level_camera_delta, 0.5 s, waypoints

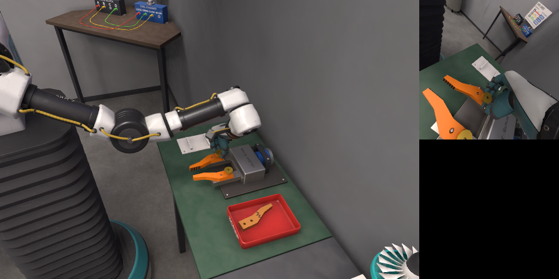R 41 673 731, 0 100 -1, -48 0 88, 22, tips 15 27 124, 24 64 125, 6 63 126, -10 40 66, -21 39 59. Base. Camera 751, 1 65 76, 100 -1 0

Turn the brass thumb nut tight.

R499500500500606500483t502517496i499492498m499492497r500500494l501501496 B500500500
